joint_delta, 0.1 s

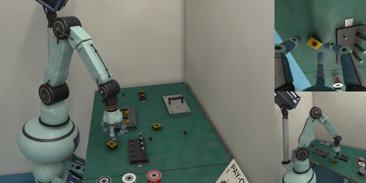R joints 38 9 126 11 38 -7, 274 -226 70, 0 1 -100, 77 -64 -1, 51, tips 0 -62 147, 17 9 146, -16 10 147. Torso joints 188. Base. Camera 369 -1341 817, 2 91 -42, 100 -6 -7

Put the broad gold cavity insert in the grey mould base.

R518513499505486542501t500500500i500500500m500500500 B500500500
